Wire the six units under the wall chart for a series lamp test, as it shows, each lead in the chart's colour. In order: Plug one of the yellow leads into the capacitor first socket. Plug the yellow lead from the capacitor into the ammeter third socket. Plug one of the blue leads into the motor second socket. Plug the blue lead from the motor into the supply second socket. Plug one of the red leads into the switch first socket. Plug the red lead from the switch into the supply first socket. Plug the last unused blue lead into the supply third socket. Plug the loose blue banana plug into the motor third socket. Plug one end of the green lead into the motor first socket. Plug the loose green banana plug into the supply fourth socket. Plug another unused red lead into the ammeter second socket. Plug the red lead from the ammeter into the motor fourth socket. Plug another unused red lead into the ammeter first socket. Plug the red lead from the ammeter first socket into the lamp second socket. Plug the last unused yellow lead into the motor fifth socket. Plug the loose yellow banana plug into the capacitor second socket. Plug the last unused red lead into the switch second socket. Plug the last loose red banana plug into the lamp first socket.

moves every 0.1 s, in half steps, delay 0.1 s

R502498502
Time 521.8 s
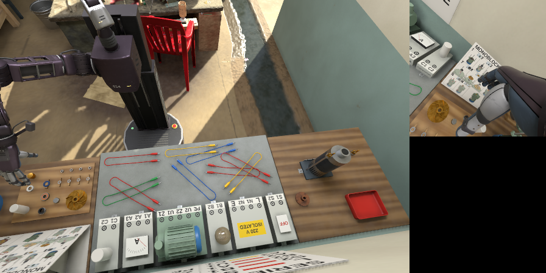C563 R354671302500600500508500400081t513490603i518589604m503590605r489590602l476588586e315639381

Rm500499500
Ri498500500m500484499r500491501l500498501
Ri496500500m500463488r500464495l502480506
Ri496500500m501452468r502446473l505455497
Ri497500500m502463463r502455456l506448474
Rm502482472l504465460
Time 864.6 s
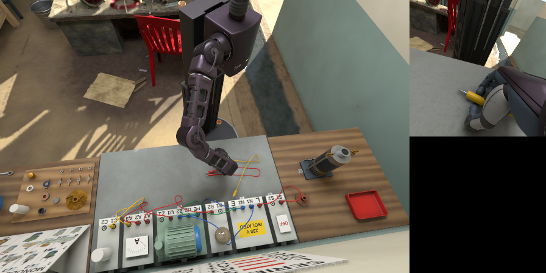C563 R519757349463593507517500598012t514518590i516549592m505536562r491534555l482533550e491669336

Ri500495500
Ri501495500
Rt500504499i501497498
Rt501513496i502490493m500500498r500500499l501500498
Rt502523491i504483486m500500497r500500497
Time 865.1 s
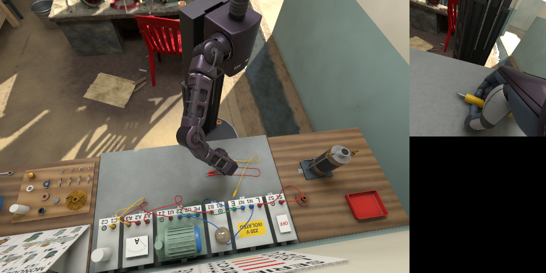C563 R519757348463593507517500598008t514520590i516543591m505536562r491534555l482533550e491669336

Rt503527486i505479481
Ri505479480m500500497l500500498
Rt503525484i506476477m500500497r500500498l500500498
Rr500500498
Ri507475475m500500497r500500498l501500498
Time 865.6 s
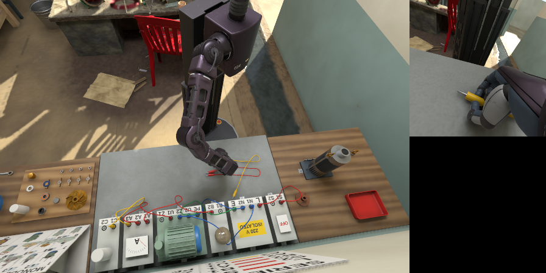C563 R519756348463593507517500598001t514526590i516544592m505536557r491534552l482533547e491669336

hold
Rm500500498r500500498l500501498
hold
Rm500501498r500501498l500500498
hold
R500498502l500501499
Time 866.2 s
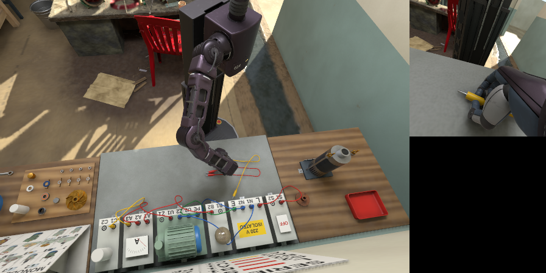C563 R519756348463593507517500598001t514527591i516545592m505537553r492534548l482534544e491669336

R500494502
R500480502i507474474r500501499
R502464502498502498500
R502438500492508494500
R502412498486516491500
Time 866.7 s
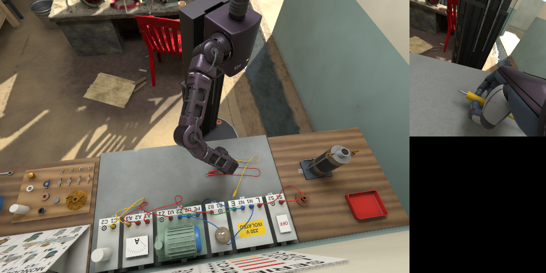C563 R519749348465594505519502598001t514527590i516545592m505537553r492536547l482535543e486664334

R502388496479524481500
R504376494473532473500
R504368492471538467500
R505366488468540465500
R507364486471538467500
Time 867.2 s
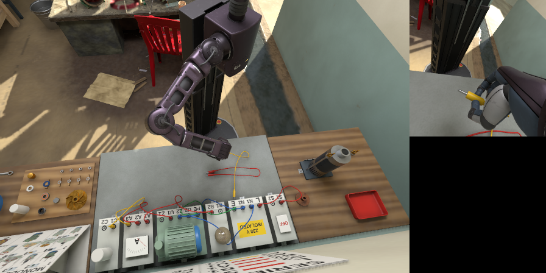C563 R521718345488599488548516586001t514527590i516545592m505537553r492536547l482535543e460641340

R507366486473534471500
R509364484477530477500
R511366481483526485500
R513366479488520491500e473482531
R513366477490514494500
